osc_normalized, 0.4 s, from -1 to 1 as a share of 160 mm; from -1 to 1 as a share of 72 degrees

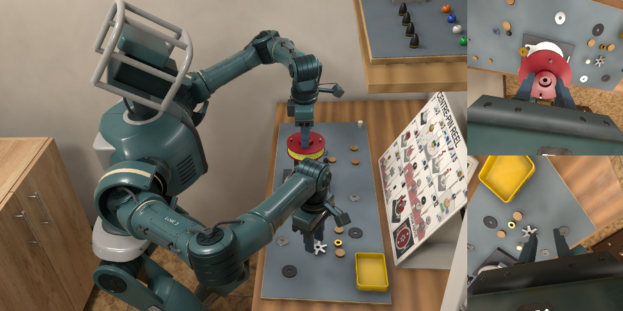R 445 -177 104, 0 0 -100, -51 -86 0, 33. L 423 100 208, 0 -1 -100, -3 -100 1, 42. Base. Camera 452 -965 976, -17 78 -60, 99 13 -11

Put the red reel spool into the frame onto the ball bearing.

[0.000, 0.000, 0.000, 0.000, 0.000, 0.000, 0.40, -0.007, -0.033, -0.050, 0.004, 0.003, 0.016, 0.40, 0.000, 0.000, 0.000]
